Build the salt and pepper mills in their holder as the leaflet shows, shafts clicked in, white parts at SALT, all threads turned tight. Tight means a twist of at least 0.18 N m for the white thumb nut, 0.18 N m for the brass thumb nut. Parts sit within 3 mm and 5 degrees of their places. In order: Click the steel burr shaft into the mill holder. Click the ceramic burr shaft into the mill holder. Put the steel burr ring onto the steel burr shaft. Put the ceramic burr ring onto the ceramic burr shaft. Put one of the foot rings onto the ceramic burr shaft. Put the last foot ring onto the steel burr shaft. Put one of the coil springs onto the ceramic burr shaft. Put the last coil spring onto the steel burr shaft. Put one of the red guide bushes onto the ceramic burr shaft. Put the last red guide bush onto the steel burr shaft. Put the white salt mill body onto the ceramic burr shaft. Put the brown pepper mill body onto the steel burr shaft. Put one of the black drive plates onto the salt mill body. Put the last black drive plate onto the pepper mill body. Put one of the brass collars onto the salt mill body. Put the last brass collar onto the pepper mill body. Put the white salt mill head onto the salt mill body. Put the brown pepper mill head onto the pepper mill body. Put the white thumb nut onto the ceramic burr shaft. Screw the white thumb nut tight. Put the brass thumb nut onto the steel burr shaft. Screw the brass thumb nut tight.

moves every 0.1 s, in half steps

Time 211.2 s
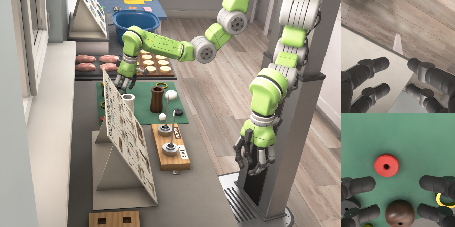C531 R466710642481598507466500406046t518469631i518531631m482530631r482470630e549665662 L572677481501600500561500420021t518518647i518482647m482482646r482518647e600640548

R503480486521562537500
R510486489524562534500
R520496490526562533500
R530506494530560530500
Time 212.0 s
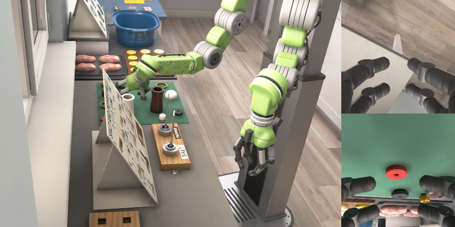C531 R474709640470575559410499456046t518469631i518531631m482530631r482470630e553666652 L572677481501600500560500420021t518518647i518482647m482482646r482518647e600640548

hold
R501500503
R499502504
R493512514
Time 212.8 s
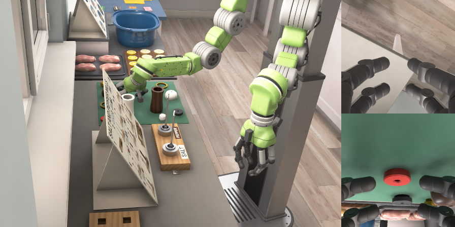C531 R472714646472575560410501457046t518469631i518531631m482530631r482470630e552667654 L572677481500600500560500420021t518518647i518482647m482482646r482518647e600640548

R494518517
R500508511
Ri500498500m500497499r500503499
Rt500504499i500494499m500494498r500506498
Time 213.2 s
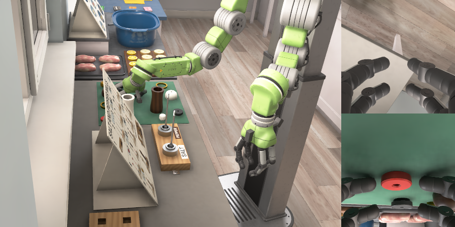C531 R470717648472575559410500457045t518469630i518530629m482530631r482470630e552668655 L572677481500600500561500420021t518518647i518482647m482482646r482518647e600640548

Rt500503500i500496500m500496499r500504499
Ri500494500m500495499r500505499
Rt500504500i500492500m500493499r500507499
R503500503500498500500t500504500i500491499m500493498
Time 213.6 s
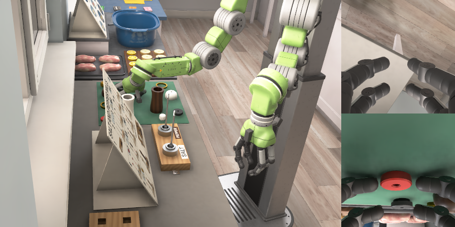C531 R470717649472576559410500457039t518472629i518526629m482525629r482475629e552668655 L572677481501600500560500420021t518518647i518482647m482482646r482518647e600640548

R503476499t500505499m500493498r500506498
R501446492500498500500t500506500i500494499m500494499r500506499
R504418472500492500500m500496500r500504500
R506406453500488500500t500505499i500494499r500503500
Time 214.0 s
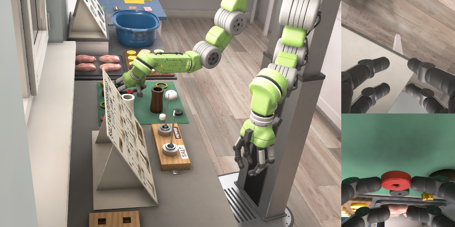C531 R470710647471576558411500455029t518476630i518521629m482517627r482483627e552667654 L572677481501600500560500420021t518518647i518482647m482482646r482518647e600640548

R507404441502484501500t500504498i500494498
R507406434502482501500t500507497i500490497m500496499r500504499
R508408431500482500500t500507498m500495499r500505499
R508410431501482498500
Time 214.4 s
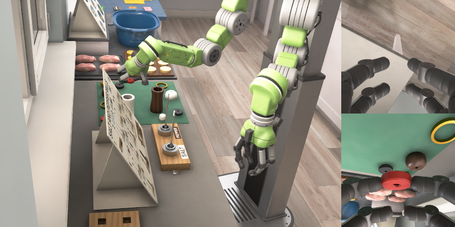C531 R471688632462575554418500443028t518477630i518520630m482513627r482487627e550661648 L572677481501600500561500420021t518518647i518482647m482482646r482518647e600640548

R511412428501482498500t500507498i500490496
R515416424500480500500
R523428419500476500500m500501501r500499501
R531438414500474500500
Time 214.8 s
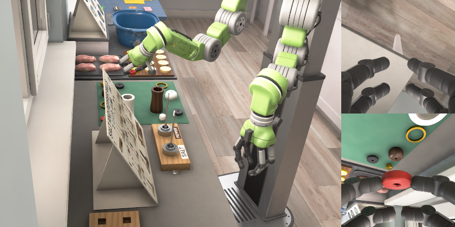C531 R474670615455575548428501431028t518477631i518521630m482511627r482489627e549653640 L572677481501600500560500420021t518518647i518482647m482482646r482518647e600640548

R540450408500472500500t500506497i500491497m500502501r500498501
R545464406498470499500t500504499i500494499m500504502r500496502
R549478405498470499500t500503499i500495499m500504502r500496502
R554488405500470500500
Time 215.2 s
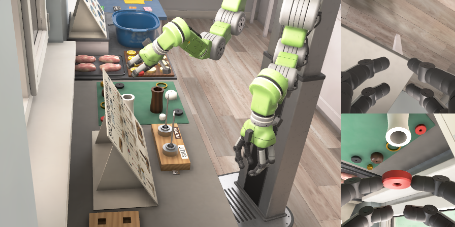C531 R483663594446575537444501417028t518477631i518521631m482514629r482486629e553648631 L572677481501600500560500420021t518518647i518482647m482482646r482518647e600640548

R558494406500468500500e525492466
R559498407498468499500i500494497e528492470
R559498407498468499500t500504498i500493497m500499500r500501500
R559498407498468499500t500505498i500491496m500498499r500502499
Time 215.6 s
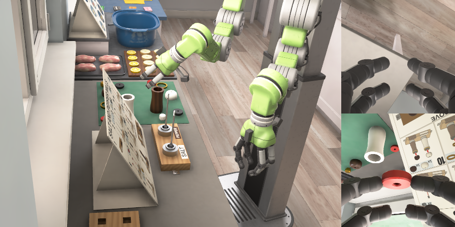C531 R494662573439575524464501407028t518477631i518521631m482515629r482484629e558646624 L572677481501600500560500420021t518518647i518482647m482482646r482518647e600640548

R560498405498468499500t500507497i500490496m500496498r500504498
R558500404498468499500i500489495m500496498r500504498
R558500406497468501500
R555504412497468501500i500490496
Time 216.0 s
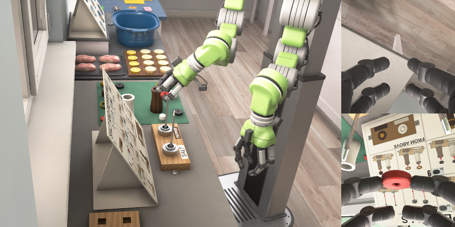C531 R505662555436576512483501401028t518477631i518520631m482512628r482488628e563644616 L572677481501600500560500420021t518518647i518482647m482482646r482518647e600640548

R543514435498476499500i500491496m500501500r500499500
R526524458498484499500t500506497
R513520481i500492497m500502501r500498501
R503508497498496499500t500505498
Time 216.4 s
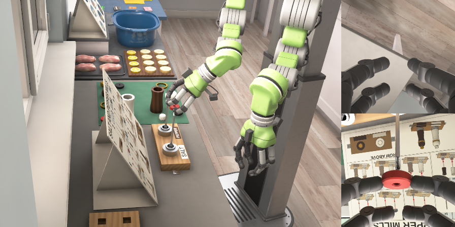C531 R513666541434575502499501400028t518477631i518521631m482512628r482488628e566643612 L572677481500600500560500420021t518518647i518482647m482482646r482518647e600640548

Rt500504498i500494497m500502501r500498501
Rt500503499i500495498m500503501r500497501
hold
hold
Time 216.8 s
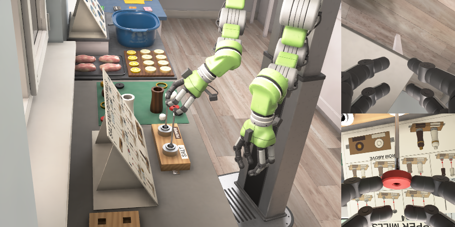C531 R513666541435576501500501400028t518477631i518521631m482515629r482485629e566644612 L572677481501600500560500420021t518518647i518482647m482482646r482518647e600640548

R501496504
hold
Ri500494497
Rt500504498
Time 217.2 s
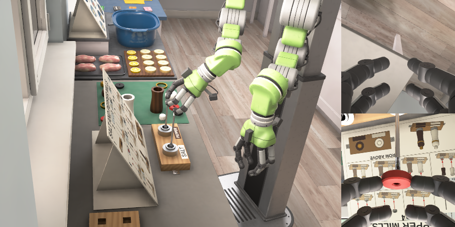C531 R513666541435576501500501400028t518477631i518521631m482515629r482484629e566644612 L572677481501600500560500420021t518518647i518482647m482482646r482518647e600640548

hold
hold
R502506501502500501500
R503514499504500499500
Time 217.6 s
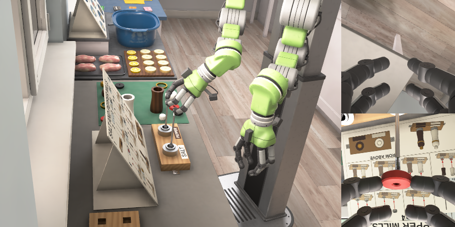C531 R513666541434575501499501400028t518477631i518521630m482515629r482484629e566644612 L572677481501600500560500420021t518518647i518482647m482482646r482518647e600640548

R502520501
R501526503
R501544504
R501564503
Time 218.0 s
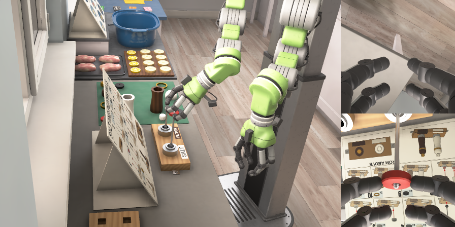C531 R513673540435576503499503400028t518477631i518521630m482515629r482484629e566646613 L572677481500600500560500420021t518518647i518482647m482482646r482518647e600640548

R501580503
R501586503i500493497m500499500r500501500
R501588504t500505498
R501582504t500506498i500492497m500498499r500502499
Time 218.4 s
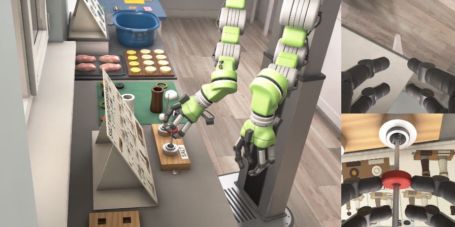C531 R513691540435576503499503400028t518477631i518521630m482515629r482485629e567650615 L572677481501600500560500420021t518518647i518482647m482482646r482518647e600640548

R501564504i500491497m500497499r500503499
R501540503i500490496
R501518503t500507497i500489495m500497499r500503499
R501504503t500506498i500490496m500499500r500501500
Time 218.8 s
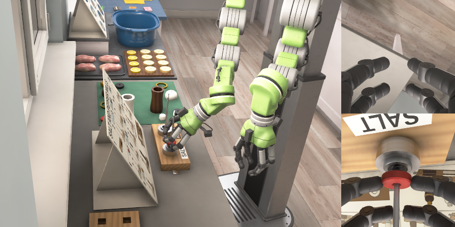C531 R513701541435576503499503400028t518477631i518521631m482513628r482487628e567652615 L572677481500600500560500420021t518518647i518482647m482482646r482518647e600640548

Rt500504498i500494497m500503501r500497501
Rt500503499i500495498r500496502
Rt500502499i500496499r500497501
Rt500501500i500498500m500499500r500501500
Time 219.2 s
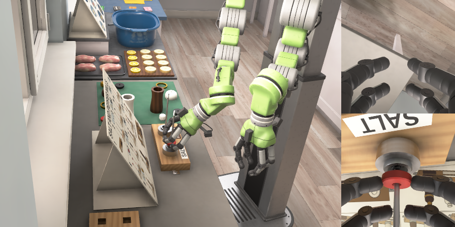C531 R513701541435576502499503400028t518477631i518521631m482515629r482485629e567652616 L572677481501600500560500420021t518518647i518482647m482482646r482518647e600640548

Rt500499500i500501500m500498499r500503499
Rm500499499r500501499
R503496503t500498499i500502499m500501499r500499499
R520480503497500501500t500498500i500502500m500502500r500497500
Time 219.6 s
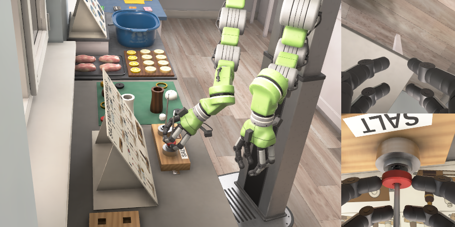C531 R513701541435576502499503400031t518475631i518523631m482513628r482486628e567652616 L572677481501600500560500420021t518518647i518482647m482482646r482518647e600640548

R545462506496500501500t500495500i500505500m500508501r500492501
R566448518496496499500t500492500i500509501m500515502r500486502
R575444534499492497500t500495499i500507500m500514502r500486502
R569454561499488496500t500498499
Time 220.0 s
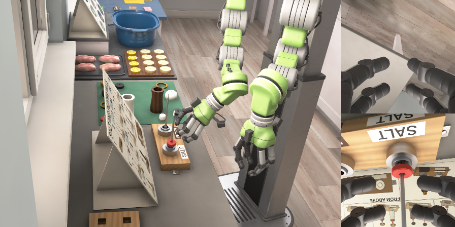C531 R525691544435576498503500400045t518468631i518529631m482525629r482475630e572656621 L572677481501600500560500420021t518518647i518482647m482482646r482518647e600640548

R557468584501482496500t500501500m500505501
R542478600503474492500t500501500
R528480606503468491500
R509484610507460488500
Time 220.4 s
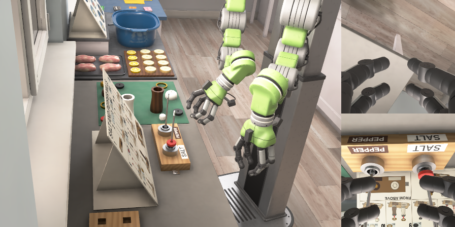C531 R535685562441580486522499402046t518469631i518531631m482530630r482470630e575664643 L572677481500600500560500420021t518518647i518482647m482482646r482518647e600640548

R492488610509450486500
R468490605511440483500
R446492595512432483500
R431494584514428484500
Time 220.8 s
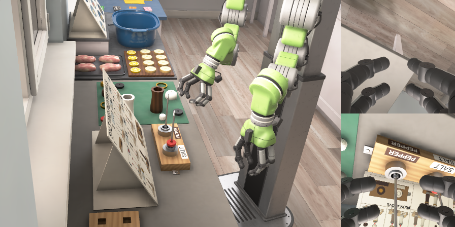C531 R530683583461587470561500420046t518469631i518531631m482530630r482470630e574668666 L572677481500600500560500420021t518518647i518482647m482482646r482518647e600640548

R423496570518428485500
R417496564519428490500
R415498563520428492500
R414498562521428495500
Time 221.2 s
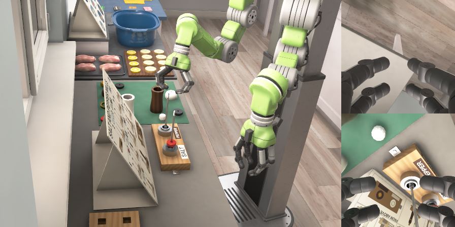C531 R514683597487594467593500462046t518469631i518531631m482530630r482470630e569663665 L572677481500600500561500420021t518518647i518482647m482482646r482518647e600640548

R413498558523428496500
R407498551523428500500
R400498540522430504500
R397498524521434506500
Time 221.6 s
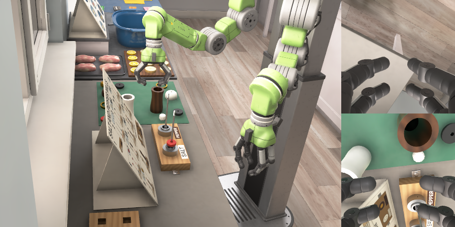C531 R494683608503598480599500513046t518469631i518531631m482530630r482470630e554651658 L572677481500600500560500420021t518518647i518482647m482482646r482518647e600640548

R397498509519440507500
R398496493516448510500
R406496483512456509500
R425498479507468509500e437462462
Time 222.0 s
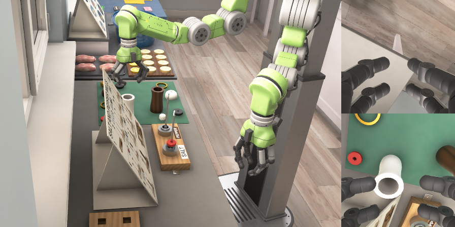C531 R473683608506600493587498550046t518469631i518531631m482530630r482470630e535639649 L572677481501600500560500420021t518518647i518482647m482482646r482518647e600640548

R438502477505476508500
R432514471505476508500
R422528468505474510500
R427554467505476510500
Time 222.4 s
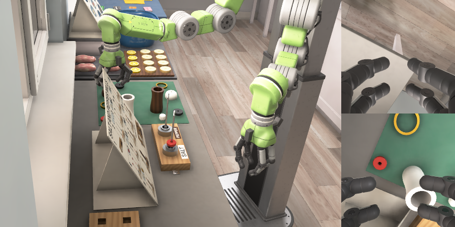C531 R460685604504600497578498563046t518469631i518531631m482530630r482470630e523632642 L572677481500600500561500420021t518518647i518482647m482482646r482518647e600640548

R446574474503480510500
R469574485502488507500
R488556491
R499532496498498506500
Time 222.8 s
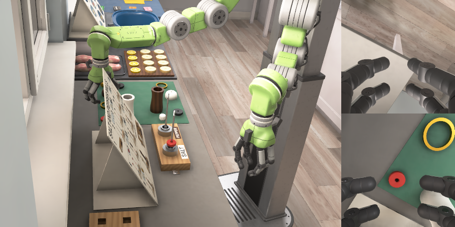C531 R449700600502600501570498571046t518469631i518531631m482530630r482470630e516632637 L572677481501600500560500420021t518518647i518482647m482482646r482518647e600640548

hold
hold
hold
hold
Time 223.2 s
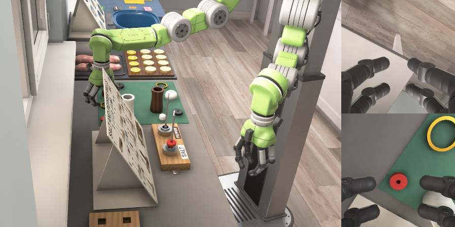C531 R450702599500600500570500572046t518469631i518531631m482530630r482470630e517633638 L572677481500600500561500420021t518518647i518482647m482482646r482518647e600640548

hold
hold
hold
hold
R501504503e494500498 L501502503e499506497
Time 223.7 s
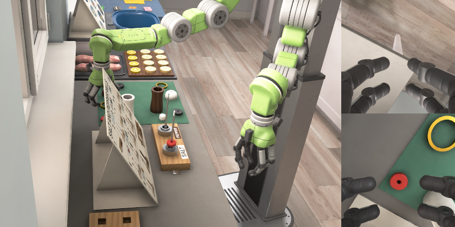C531 R450702599500600500570500572046t518469631i518531631m482530630r482470630e517633638 L572677481500600500560500420021t518518647i518482647m482482646r482518647e600640548

R501518503e494512498 L501516503e499520497
R501532503e496528499 L501532503e498532499
R501538503e496536499 L501538503e498538499
R501530503e496534499 L501532503e499534497
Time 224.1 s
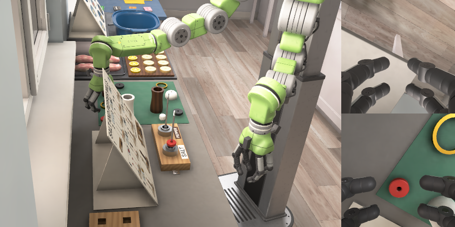C531 R450708599500600500570500572046t518469631i518531631m482530630r482470630e517638637 L572683481501600500561500420021t518518647i518482647m482482646r482518647e600646548

R501516503e498520499 L501516503e499520497
hold
hold
hold
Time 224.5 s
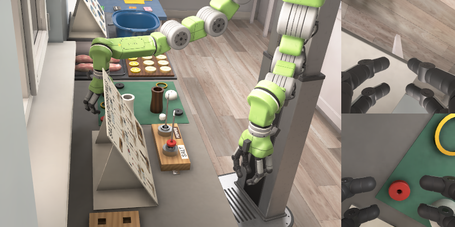C531 R450710599500600500570500572046t518469631i518531631m482530630r482470630e517641638 L572685481500600500560500420021t518518647i518482647m482482646r482518647e600648548

hold
R501526504 L499498502
R500550506501500498500
R502554507
